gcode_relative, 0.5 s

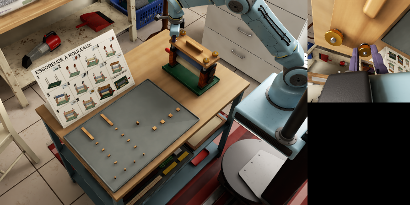R 617 160 207, 1 0 -100, -64 76 0, 26. Base. Camera -169 1056 1168, 45 -43 -78, -69 -72 0

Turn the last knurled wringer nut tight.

G91 G1 X-1.2 Y-1.4 Z-0.1 A-0.1 B-0.1 C-8.9 S0.0
